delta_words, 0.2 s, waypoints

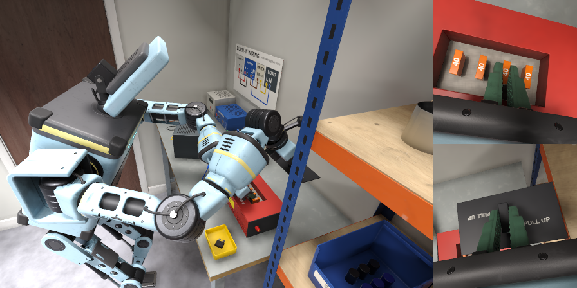R 252 418 584, 61 76 23, 35 1 -94, 13. L 158 667 694, 63 74 24, 36 0 -93, 8. Base. Camera 746, 1 52 85, 100 -2 0

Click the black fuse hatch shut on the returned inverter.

R right 1 close 13 L up 2 tipleft 1 close 8 B500500500
